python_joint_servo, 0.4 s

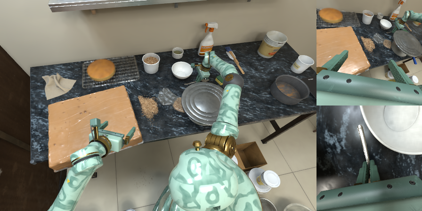R joints -26 106 -5 49 -63 82 -117, 371 -723 895, 11 12 -99, 72 -69 0, 7. L joints 96 21 -52 110 109 -86 -135, 465 -61 1175, 24 -78 -58, -94 -34 7, 110. Torso joints 258. Camera 189 89 1779, 29 -46 -84, -83 -56 2
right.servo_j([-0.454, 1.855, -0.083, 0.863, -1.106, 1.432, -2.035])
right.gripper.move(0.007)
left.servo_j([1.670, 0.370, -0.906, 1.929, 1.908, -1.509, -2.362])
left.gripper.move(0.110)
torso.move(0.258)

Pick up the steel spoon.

right.servo_j([-0.407, 1.868, -0.115, 0.865, -1.118, 1.459, -2.040])
right.gripper.move(0.003)
left.servo_j([1.670, 0.371, -0.906, 1.930, 1.908, -1.509, -2.362])
